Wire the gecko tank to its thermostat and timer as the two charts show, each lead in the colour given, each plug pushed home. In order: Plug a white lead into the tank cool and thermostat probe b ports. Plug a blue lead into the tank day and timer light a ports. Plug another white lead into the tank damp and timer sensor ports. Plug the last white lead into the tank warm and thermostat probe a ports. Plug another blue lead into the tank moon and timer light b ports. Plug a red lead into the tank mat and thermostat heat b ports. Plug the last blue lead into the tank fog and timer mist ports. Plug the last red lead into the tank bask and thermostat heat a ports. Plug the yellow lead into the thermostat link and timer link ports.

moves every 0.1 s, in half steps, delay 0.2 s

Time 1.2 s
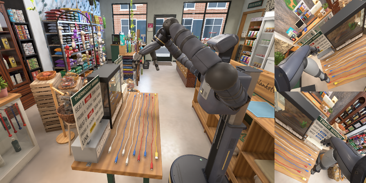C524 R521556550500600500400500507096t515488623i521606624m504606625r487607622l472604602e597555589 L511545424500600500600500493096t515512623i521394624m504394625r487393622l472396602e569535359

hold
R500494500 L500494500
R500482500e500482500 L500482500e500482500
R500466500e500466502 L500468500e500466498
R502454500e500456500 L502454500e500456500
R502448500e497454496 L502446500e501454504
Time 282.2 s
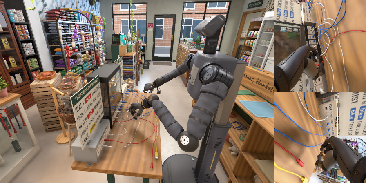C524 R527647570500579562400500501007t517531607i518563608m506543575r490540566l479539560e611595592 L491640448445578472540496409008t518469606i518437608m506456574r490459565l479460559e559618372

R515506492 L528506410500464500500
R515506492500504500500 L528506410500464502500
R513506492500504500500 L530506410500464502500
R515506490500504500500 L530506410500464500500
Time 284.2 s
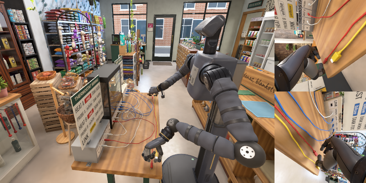C524 R539653564507578562401500511007t517531607i518563608m506543575r490540566l479539560e615599589 L518654371493579438599500489008t518469606i518437608m506456574r490460566l479461560e600601339

hold
R500508502500498500500 L500506502500502500500
R502516502 L503514506500504500500
R502520502500496500500 L503518506500504500500
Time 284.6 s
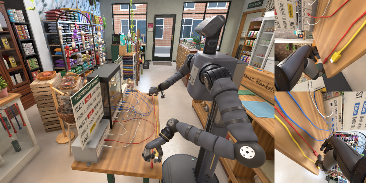C524 R539654564507578562401500511007t517531607i518563608m506543575r490540566l479539560e615600589 L518654371493578438599500489008t518469606i518437608m506456574r490460566l479461560e600601339

R502520502 L503518506500504500500
R502520502 L502518504
R500516500 L500516502
R500512500 L500512500
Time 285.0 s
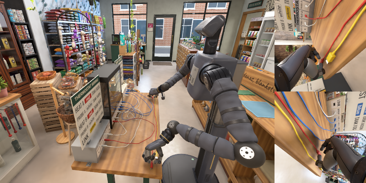C524 R540658565506578562400500509007t517531607i518563608m506543575r490540566l479539560e616600589 L518658372491578439599500486008t518469606i518437608m506456574r490460566l479461560e601602340

R500508500 L500508500500502502500
hold
Li500500501
Lt500500501
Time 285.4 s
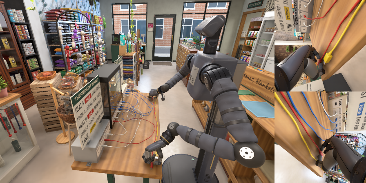C524 R540660565506578562400500509007t517531606i518563608m506543575r490540566l479539560e616601588 L518660372490578439599501485007t517469606i518437607m506456574r490460566l479461560e601603341

hold
Rt501504500i501496500 Lt500496501i500503501
R498504502t501505500 Lt500495500i500505500
Ri501495500 L500506498
Ri500496500 L500506498i501505500
Rt500498501i500496501 L502504500t501500500i501505500
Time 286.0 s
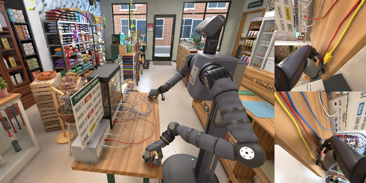C524 R539660565505578562400500509003t517534606i518561607m506543575r490540566l479539560e616601588 L518660372489578439599501485004t517467607i518439608m506456574r490460566l479461560e602603341

R500496500t501504497i501494497m500500498r500500499l500501499 L502496500t501496497i501506497m500500499r500500499l500500499
R500486496t502511493i503488493m500500497r500500497l500500497 L500488504t502488492i503512492m500500497r500500497l501500497
R491470491502498500500t502516490i503487490m500500497l501500497 L493472511t502484490i503514490
R482460484t501511494i501491494m500500497r500500497l501500497 L486460520t501489494i500510494m500500497r500500497l501499497
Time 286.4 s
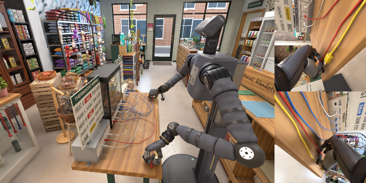C524 R539659565506578562400500509001t518535606i519558607m506543574r490540566l479539559e616601589 L518659372490578439599501485001t518465606i519443608m506456573r490460566l478461559e601603341

R468458465500494500500t501509496i499492496m500500497r500500497l501501497 L475456525498508498500t501492497i497508496m500500497r500500497l501499497
R456460451500486500500m500500497 L463458528498516498500m500500497
R450468435500476500500m500500497r500500497l500500498 L458468521500524500500m500500497r500500497l500500498
R449478425500470500500m500500497r500500497l500500498 L459476511500532500500m500500497r500500497l500500498
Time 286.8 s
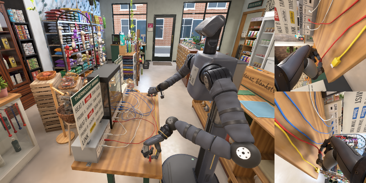C524 R534651559503578562400500505000t517536606i520558607m506543570r490540562l479540555e610605586 L514650377488578438598500480001t517465606i518442608m506456569r490460561l479460555e596604342

R453484423502466500500e453522475 L462482504500534500500t502490495i502510495m500500497l500500498
R455486427502464500500m500500497r500501497l500501498 L464486502500534502500t502488493i502511493m500500497r500499497l500499498
R456488430500464500500t502511495i501489494m500500497 L464488500500536502500t502486492i503513492m500500497
R458490428498464500500t502513493i501488492 L466488500500536500500t502484490i503515490m500499498l500499499
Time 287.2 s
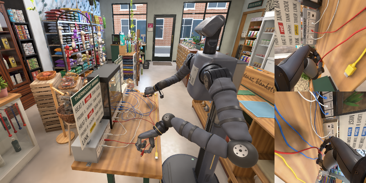C524 R524646545491578562401500485000t517536606i520558608m506543567r490540559l479540553e602610581 L505646380476578442592500461001t517465606i518443608m506456566r491460559l479460553e592599338

R458490428500464500500t502515492i501486491m500501498r499501499l500501499 L466490500500536500500t503482489i504516489r499499499l500499499
R460490430500464500500t502516490i500484489 L466492498500536500500t503480487i504518487m500499499
R460490432498464502500t503518489i501482488r499501499l500501499 L466492498500534500500r499499499l500499499
R458492432498464502500t504519488i503482487m500501500r500502499 L466490498502534502500t503479487i504519487r500498499
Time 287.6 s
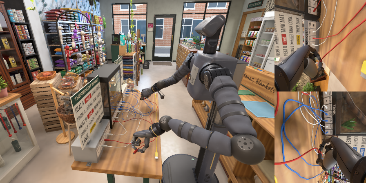C524 R513644529475577558409501459000t518536606i521558608m506544564r490541557l479541552e593613576 L497643380461577450578500438001t517465606i519443608m506455563r490459557l479459552e589587333

R458492430500466500500 L466490498502536502500
R456492430500466500500 L466492498500536500500
R454492431500464500500e450490484 L464494498500534500500
R454494435498464500500e450486485 L462494498500534500500
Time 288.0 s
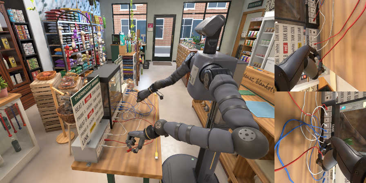C524 R502642511458577548425501434001t519535607i519558608m506545563r490543556l478542551e581614570 L488641380447577464556500417001t518465606i519443608m506455563r490457556l478458551e583576329

R459496442498468500500 L466494498500532500500
R464496450498472500500 L470496497500526500500
R466496449498474500500 L470496497500524500500
R462496448500474502500 L466496500500528500500t502482489i503517489
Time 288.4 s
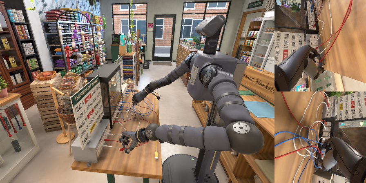C524 R493641498448577538442501418001t519535607i519558608m506545563r490543556l478542551e573612567 L480640380441577476537499407001t518465607i519443608m506455563r490457556l478458551e578572330

R458498444500472502500 L464498502500530500500t502486492i502513492m500500499r500500499l500500499e473520513
R451498439498468500500t501520487 L458498503502532500500t501490495i501510494
R446498436498466500500 L454498503502534500500i501510494
R451498443498468500500 L456500503500532502500
